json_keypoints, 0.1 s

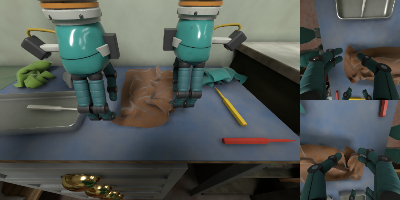R 390 -68 884, 0 0 -100, -100 -1 0, 40, tips 0 -29 146, 12 28 147, -12 28 147. L 356 89 884, 2 0 -100, 100 -1 2, 36, tips 0 27 146, 12 -26 147, -12 -26 147. Base. Head 0 43. Camera 191 0 1048, 73 0 -68, 0 -100 0
{"right": {"points": [390.6, -68.2, 1004.0, 420.1, -68.2, 883.9, 360.0, -68.7, 884.2], "thumb": [0.0, -29.3, 145.9], "index": [11.5, 27.8, 147.0], "middle": [-11.5, 27.8, 146.9]}, "left": {"points": [354.5, 89.3, 1003.8, 384.1, 88.9, 884.2, 328.5, 89.3, 883.3], "thumb": [0.0, 26.7, 145.9], "index": [11.5, -26.1, 146.8], "middle": [-11.5, -26.0, 146.6]}, "base": [0.0, 0.0, 0.000], "head": [0.003, 0.749]}

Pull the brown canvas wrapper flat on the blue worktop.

{"right": {"points": [390.6, -68.2, 1002.5, 415.1, -67.4, 882.4, 364.9, -69.6, 882.6], "thumb": [0.0, -23.8, 145.9], "index": [11.5, 22.4, 147.0], "middle": [-11.5, 22.3, 146.9]}, "left": {"points": [354.5, 88.8, 1001.7, 380.3, 88.4, 882.1, 332.4, 88.7, 881.4], "thumb": [0.0, 22.2, 144.9], "index": [11.5, -22.1, 146.3], "middle": [-11.5, -22.5, 146.1]}}
